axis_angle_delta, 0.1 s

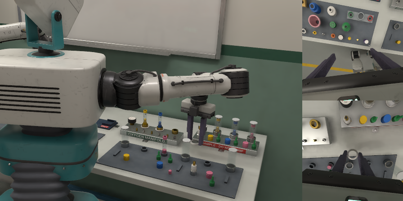R 411 -461 826, -1 0 -100, -48 -88 0, 40. L 366 141 1008, 0 0 -100, 0 -100 0, 128. Base. Camera -821 -373 1435, 94 8 -34, 9 -100 3

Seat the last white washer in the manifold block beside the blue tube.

right position: 4.2 2.5 0.5; rotation: -0.06 -0.15 0.99 3.0; gripper: 3.6
left position: 0.0 0.0 0.0; rotation: -0.81 0.59 0.09 0.1
base: 0.0 0.0 0.0
